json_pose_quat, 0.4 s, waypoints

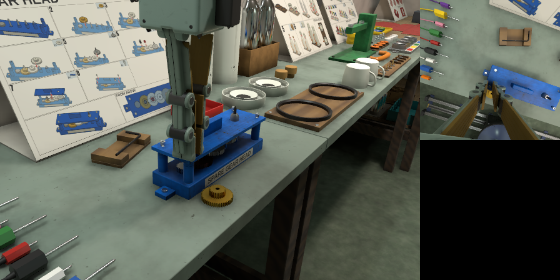R 787 384 92, 0 0 -100, 21 -98 0, 14. Base. Camera 464 774 331, 53 -73 -42, -80 -60 4
{"arm": {"position": [0.787, 0.384, 0.092], "rotation": [0.001, 0.995, 0.104, 0.002], "gripper": 0.014}, "base": [0.000, 0.000, 0.000]}

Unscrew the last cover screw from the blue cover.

{"arm": {"position": [0.787, 0.385, 0.091], "rotation": [0.001, 0.976, -0.216, 0.001]}, "base": [0.000, -0.001, 0.000]}
